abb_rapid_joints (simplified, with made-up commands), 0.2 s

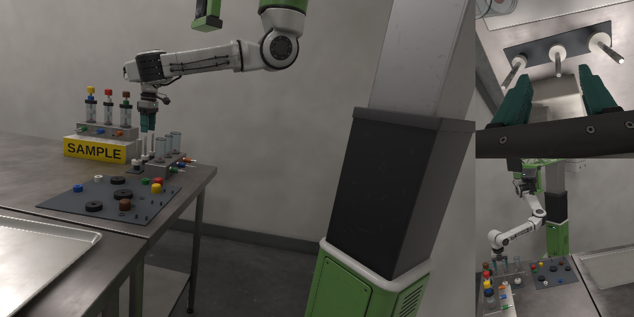R joints -63 75 87 71 -75 -88 -57, 849 227 171, -1 0 -100, -76 65 0, 59. Torso joints 558. Base. Camera -314 545 373, 79 -56 -24, -55 -83 12
MoveAbsJ [-62.6,75.2,86.7,70.7,-75.2,-88.4,-57.2], v10, fine, tool0;
g_MoveTo 59.4;
Set_torso [557.7];
Set_base [0.0,0.0,0.0];

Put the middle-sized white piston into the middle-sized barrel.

MoveAbsJ [-62.8,75.0,86.7,69.7,-74.9,-88.0,-56.2], v50, fine, tool0;
Set_base [-0.1,0.0,0.0];
